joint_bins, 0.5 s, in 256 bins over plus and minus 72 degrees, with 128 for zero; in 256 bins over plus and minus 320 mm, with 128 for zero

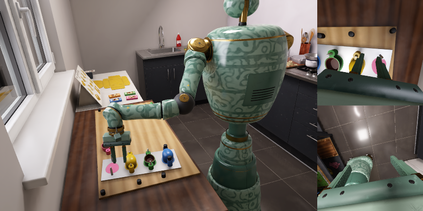R joints 22 10 -3 99 117 165 110, 434 -279 104, 0 0 -100, 0 -100 0, 110. L joints -50 24 83 77 81 -112 -54, -170 692 100, -18 4 -98, 24 97 0, 33. Torso joints 450. Base. Camera -986 705 695, 89 -22 -40, -27 -96 -6

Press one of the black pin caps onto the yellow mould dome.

128 128 128 128 128 128 128 255 126 145 116 86 88 179 80 77 128 128 128 128
